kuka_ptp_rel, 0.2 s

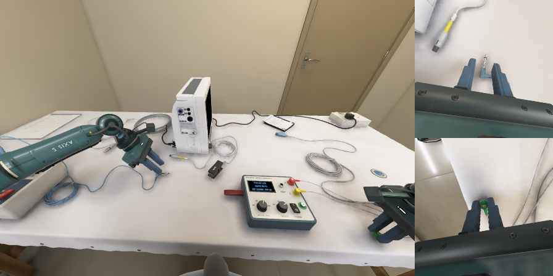R joints 115 100 -118 125 -95 91 -64, 299 -423 23, 0 -1 -100, 100 0 0, 14. L joints 68 57 -68 98 -78 73 -49, 483 199 43, 6 -52 -85, -100 -9 -2, 30. Torso joints 230. Base. Camera 118 4 426, 82 4 -57, 5 -100 0

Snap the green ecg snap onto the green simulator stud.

R: PTP_REL {A1 2.02, A2 -1.37, A3 5.50, A4 0.24, A5 4.70, A6 6.01, A7 1.40}
R: GRIP(0.5)
L: PTP_REL {A1 0.01, A2 -0.04, A3 -0.01, A4 -0.05, A5 -0.01, A6 0.01, A7 0.00}
